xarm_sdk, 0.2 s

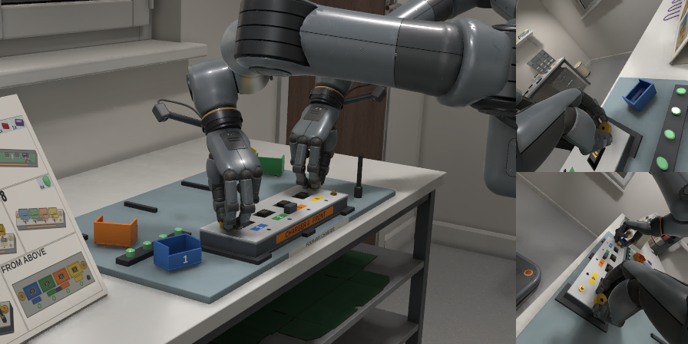R 475 -90 64, -1 0 -100, 6 100 0, 17, tips 17 31 123, 25 64 125, 6 66 125, -13 40 58. L 492 199 65, 0 -1 -100, 83 -55 0, 17, tips 17 -30 123, 25 -65 124, 6 -62 124, -13 -41 57. Base. Camera -138 1297 476, 45 -85 -26, -88 -48 4
right.set_servo_cartesian([475.3, -90.3, 64.4, -179.8, -0.6, 176.7])
right.set_gripper_position(150)
right.move_thumb(17.0, 31.4, 122.7)
right.move_index(25.1, 64.1, 124.6)
right.move_middle(5.6, 65.5, 124.5)
right.move_ring(-13.3, 40.4, 58.2)
left.set_servo_cartesian([491.9, 199.4, 65.0, 180.0, 0.4, 56.4])
left.set_gripper_position(149)
left.move_thumb(17.4, -30.1, 123.3)
left.move_index(25.1, -64.5, 124.1)
left.move_middle(5.6, -62.3, 124.1)
left.move_ring(-13.4, -41.3, 57.5)
base.move(0.0, 0.0, 0.0)

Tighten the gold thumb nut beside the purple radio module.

right.set_servo_cartesian([474.9, -90.9, 66.3, -180.2, -0.4, 165.7])
right.set_gripper_position(19)
right.move_thumb(17.0, 34.4, 121.7)
right.move_index(25.1, 62.1, 123.6)
right.move_middle(5.6, 62.5, 123.5)
right.move_ring(-13.2, 41.1, 57.4)
left.set_servo_cartesian([492.1, 199.5, 64.8, 180.0, -0.1, 45.4])
left.set_gripper_position(20)
left.move_thumb(17.4, -34.1, 122.3)
left.move_index(25.1, -62.5, 123.1)
left.move_middle(5.6, -60.4, 123.1)
left.move_ring(-13.4, -41.3, 58.5)
base.move(-0.1, 0.0, 0.0)
